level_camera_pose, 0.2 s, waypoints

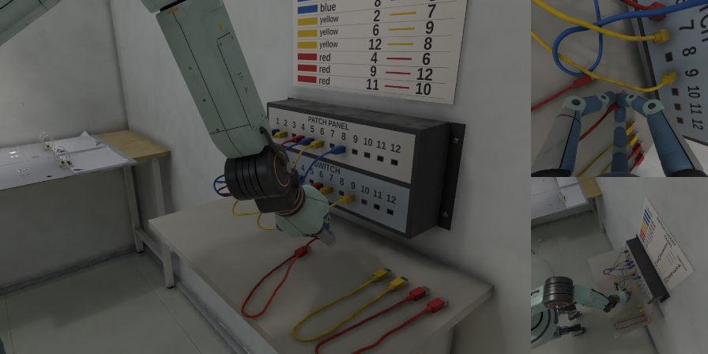R 99 345 658, 45 68 58, 89 -37 -26, 7, tips 0 -14 145, 4 2 145, -13 9 145. Base. Camera 414, -1 34 94, 100 3 0
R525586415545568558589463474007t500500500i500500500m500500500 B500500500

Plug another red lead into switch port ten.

R525586415545568558589463474000t500505498i498499499m506494496
